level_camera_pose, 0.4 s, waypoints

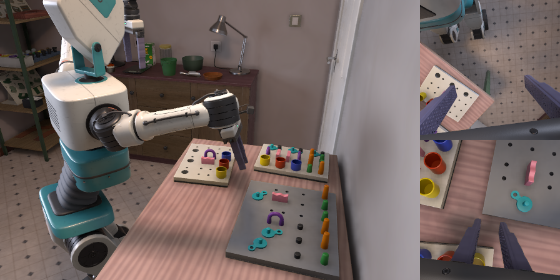R 122 649 1096, 32 94 -8, -24 0 -97, 34. L -304 341 1386, 0 100 0, -56 0 83, 128. Camera 1555, 0 45 89, 100 0 0
R531662524532594492476500403034 L424585597500600500444500583128

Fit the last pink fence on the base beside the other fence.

R558664496533594491472500404034
